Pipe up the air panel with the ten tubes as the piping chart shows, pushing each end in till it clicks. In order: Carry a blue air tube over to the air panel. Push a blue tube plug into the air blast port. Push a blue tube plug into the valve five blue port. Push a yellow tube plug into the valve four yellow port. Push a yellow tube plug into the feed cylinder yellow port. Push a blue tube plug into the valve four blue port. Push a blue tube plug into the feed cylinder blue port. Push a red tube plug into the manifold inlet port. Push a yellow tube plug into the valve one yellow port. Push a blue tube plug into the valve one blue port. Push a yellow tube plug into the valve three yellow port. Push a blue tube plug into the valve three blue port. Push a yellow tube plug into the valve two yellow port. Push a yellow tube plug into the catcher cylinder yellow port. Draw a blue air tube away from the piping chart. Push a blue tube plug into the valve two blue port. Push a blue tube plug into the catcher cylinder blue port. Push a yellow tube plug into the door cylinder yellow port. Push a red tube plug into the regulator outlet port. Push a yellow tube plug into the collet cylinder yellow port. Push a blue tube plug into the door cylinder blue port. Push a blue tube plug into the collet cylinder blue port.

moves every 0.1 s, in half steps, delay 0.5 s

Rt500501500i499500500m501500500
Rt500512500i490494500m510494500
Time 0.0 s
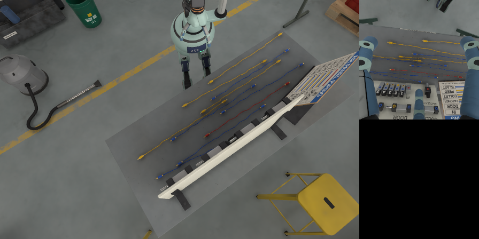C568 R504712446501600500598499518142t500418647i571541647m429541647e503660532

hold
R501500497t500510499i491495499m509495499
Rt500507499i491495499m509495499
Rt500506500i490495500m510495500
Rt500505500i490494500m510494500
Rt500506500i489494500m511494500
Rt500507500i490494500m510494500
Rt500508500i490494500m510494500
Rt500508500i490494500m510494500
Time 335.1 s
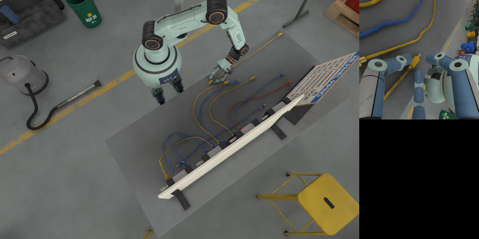C568 R527806438433558453426459554029t500478647i520511647m480511647e527695464

Rt500499500i492496495m505490496
Ri494497497
R498508501t500500501
Rm505490496
R498506501
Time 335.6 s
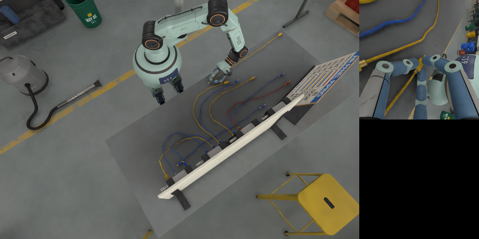C568 R526809437433558453426459554011t500491643i513507646m490513645e528697464

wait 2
R498504501
R498500501
R498496501
R500488500
R502478499t500504499i499499500m506493497
R503466501t500503499i504501503m502496499
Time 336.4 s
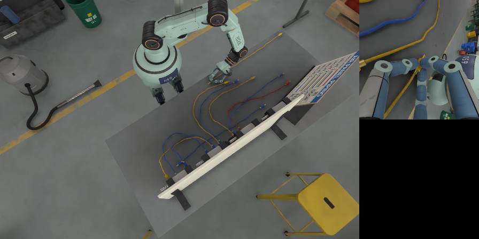C568 R526809437434558453426459554007t500491642i509505643m491512645e527697464

R504456505t500504498
R506452506t500502499i502501501m500496499
R506458504t500501500i501501500m499497500
R503474501
Ri500501500m501497499
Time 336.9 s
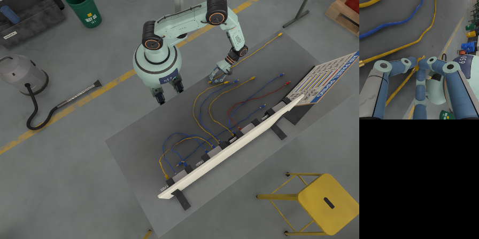C568 R526806437434558453426459554006t500487645i506503642m491510645e526694464

Rt500502499
R500500500m502498499
R497500499
R478498486500502500500
R456496471498502501500
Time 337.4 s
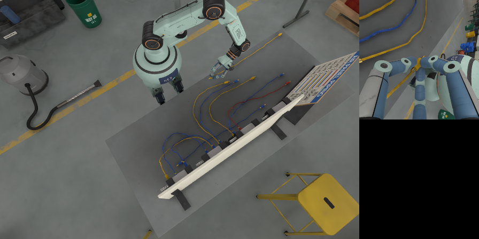C568 R527796438434559453426459554010t500487645i510505644m488509646e522687464

R433494456499502503500
R418494448499502503500
R413494446499502503500t500503499i499499500m503498499
R412494444497500503500t500504498i498499499m504498498
R412494444497500503500t500505498i497498499m505497498
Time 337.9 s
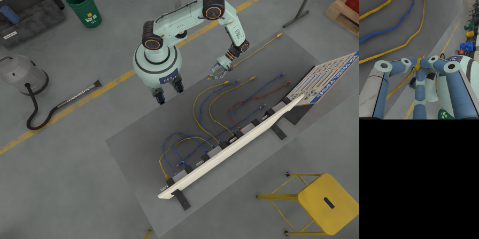C568 R524796436433558454427459555010t500487645i509505644m488510646e522686463

R412494442499502503500t500505497i496498498m505496497
R412494442499502503500t500506497i496498498m506495497
R412494444497500503500t500507497i496498498m506494497
R412492444i497498498
R414492443499500503500m507494496
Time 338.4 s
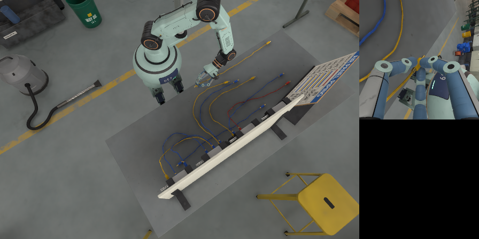C568 R502794422431556453428459556008t500488645i508505644m489511646e516679453

R412490442498500505500i498498499
R412488442
R414486441497498503500
R413484439495498504500
R415482439496498506500
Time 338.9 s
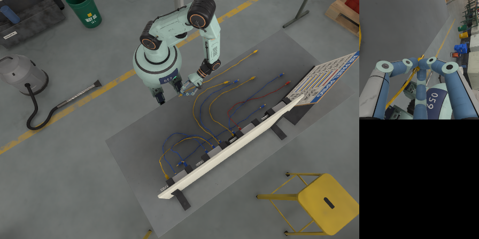C568 R477792406429553454430458558005t500490644i506503643m490511646e507674440

R417478438496498506500
R419472439494498508500
R422466441493498509500
R424460440491498510500t500507496i499498499m506493496
R424454442491496512500
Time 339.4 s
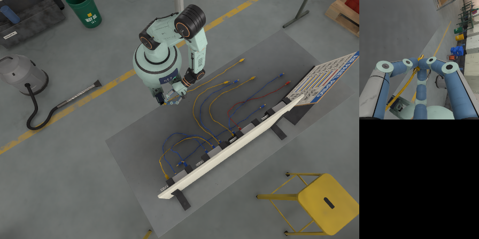C568 R453789391427550452432457559005t500490644i506503643m491512646e495672424

R427448443492496513500
R428442447490496514500
R431436450489496512500
R434432451488496515500i500499500
R438426456488496515500
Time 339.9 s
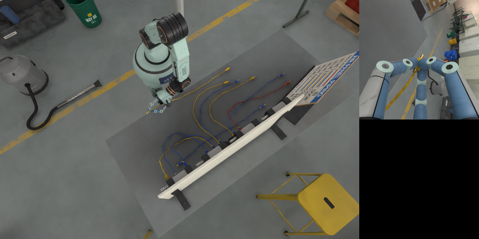C568 R431780375424542449434455560005t500490644i506503643m491512646e477668413

R439422458488494515500
R444418462488492515500
R451414462488488515500
R467410461489484512500
R484408461491478510500
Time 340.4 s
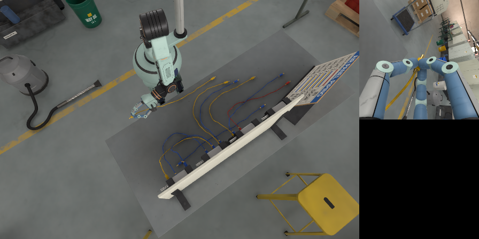C568 R412763361422528444438452562005t500490644i506503643m491512646e460661413

R515418463494470506500
R542434468497466503500
R564450471502464499500
R576466475505464496500
R582480480507464495500
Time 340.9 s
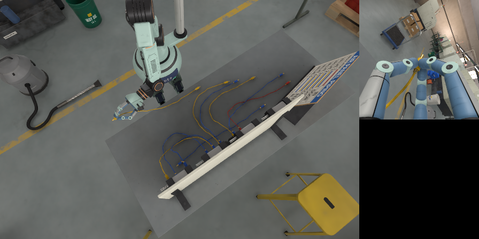C568 R400739350426514434437450560005t500490644i506503643m491512646e448653424

R584488481509462495500
R589496481511462496500
R591504483511464496500
R594512484513464495500
R595518486516464497500
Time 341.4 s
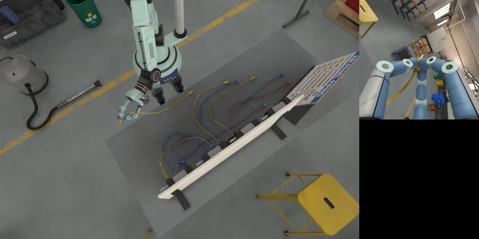C568 R414725342450514415422450538005t500490644i506503643m491512646e447645442

R593524486518464498500
R593528486518466498500
R588532486518466498500
R586534487518466498500
R580534487520466497500
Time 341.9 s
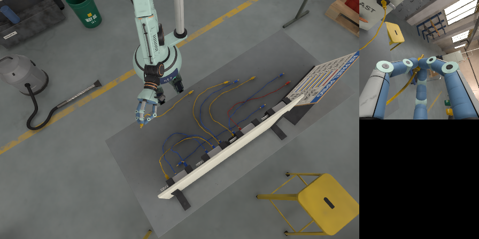C568 R439726337480524405413451505005t500490644i507503643m491512646e447643450

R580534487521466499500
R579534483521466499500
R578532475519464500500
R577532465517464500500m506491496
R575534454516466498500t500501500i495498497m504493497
